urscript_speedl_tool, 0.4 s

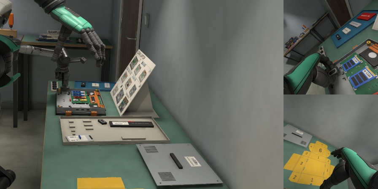R -148 216 1038, 0 100 0, 100 0 -6, 96, tips 15 -12 123, 21 106 124, 4 106 125, -13 107 122, -28 104 102. L -367 596 2138, -1 100 4, 19 4 -98, 19, tips 14 -30 124, 24 -64 125, 6 -64 125, -10 -43 56, -22 -42 51. Base. Camera 658, 2 27 96, 100 -8 0

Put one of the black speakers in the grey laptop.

speedl(in_tool([0.000, 0.000, 0.000, 0.00, 0.00, 0.00]), a=5) # right
rq_move(0) # right
set_thumb([0.000, 0.000, 0.000]) # right
set_index([0.000, 0.000, 0.000]) # right
set_middle([0.000, 0.000, 0.000]) # right
set_ring([0.000, 0.000, 0.000]) # right
set_little([0.000, 0.000, 0.000]) # right
speedl(in_tool([0.000, -0.003, 0.008, 0.00, 0.00, 0.00]), a=5) # left
rq_move(244) # left
set_thumb([0.000, 0.000, 0.000]) # left
set_index([0.000, 0.000, 0.000]) # left
set_middle([0.000, 0.000, 0.000]) # left
set_ring([0.000, 0.000, 0.000]) # left
set_little([0.000, 0.000, 0.000]) # left
set_base([0.000, 0.000, 0.000])
